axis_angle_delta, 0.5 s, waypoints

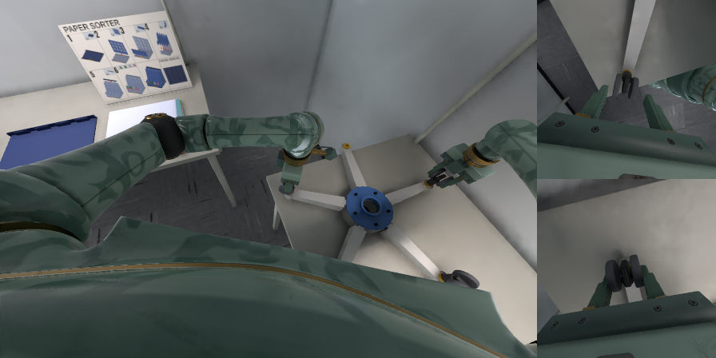R 508 -511 71, 0 0 -100, -85 -52 0, 46. L 378 -4 127, 0 0 -100, -100 5 0, 62. Base. Camera 112 14 618, 45 9 -89, 19 -98 0

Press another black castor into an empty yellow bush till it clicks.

right position: -0.1 0.0 -0.1; rotation: 0.36 0.93 0.04 0.4; gripper: 3.6
left position: 0.1 -0.1 -0.1; rotation: 0.54 0.84 0.03 0.1
base: 0.0 0.0 0.0
